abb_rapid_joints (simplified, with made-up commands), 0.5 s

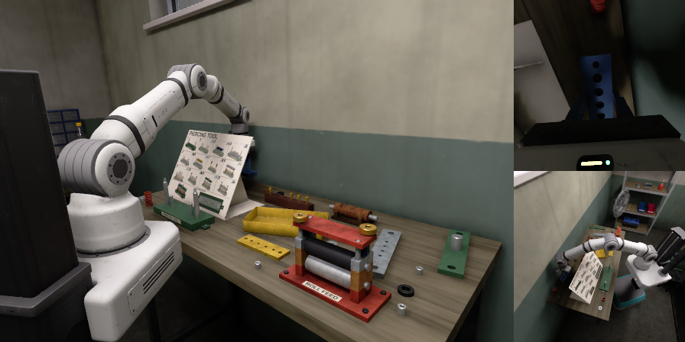R joints 10 60 57 0 64 -55, 763 -120 75, 0 0 -100, 72 -70 0, 47. Torso joints 541. Base. Camera -495 -453 402, 95 20 -25, 20 -98 -5
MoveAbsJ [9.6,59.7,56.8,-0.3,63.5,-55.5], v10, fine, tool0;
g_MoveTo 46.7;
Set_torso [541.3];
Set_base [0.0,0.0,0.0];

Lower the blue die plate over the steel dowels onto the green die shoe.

MoveAbsJ [11.1,45.7,64.4,-0.2,70.1,-58.3], v300, fine, tool0;
g_MoveTo 36.7;
